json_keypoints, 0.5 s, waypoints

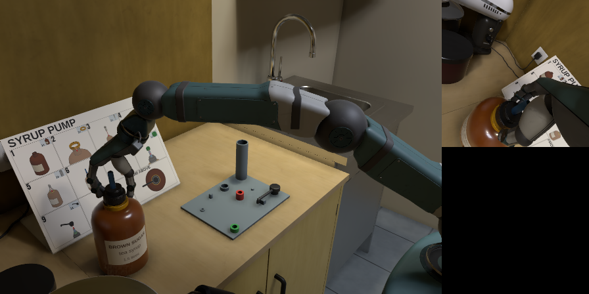R 661 421 996, -9 -1 -100, 86 51 -8, 54, tips 14 12 124, 24 81 125, 6 81 125. Camera -4 781 1500, 61 -64 -48, -72 -69 0
{"arm": {"points": [671.7, 421.8, 1115.7, 629.2, 402.0, 999.1, 693.0, 439.5, 993.2], "thumb": [14.5, 12.0, 124.0], "index": [24.1, 81.3, 125.3], "middle": [6.2, 81.2, 125.2]}}

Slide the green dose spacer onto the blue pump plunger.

{"arm": {"points": [602.9, 448.9, 1100.1, 646.5, 388.0, 999.3, 668.7, 458.2, 993.6], "thumb": [14.6, 12.2, 124.1], "index": [24.1, 80.8, 125.3], "middle": [6.2, 81.1, 125.2]}}
